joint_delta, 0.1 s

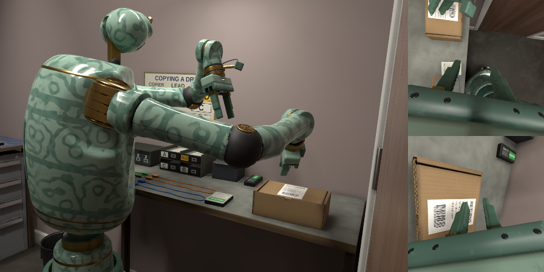R joints 83 33 -69 78 -107 76 34, 628 -103 150, 20 59 -78, 24 74 62, 26. L joints 97 5 -57 104 128 -131 -91, 427 -68 318, 19 -34 -92, -79 -61 6, 56. Torso joints 274. Base. Camera 88 -1012 410, 28 95 -16, 96 -27 5

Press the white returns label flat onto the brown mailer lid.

R493582514651494509575500 B500500500
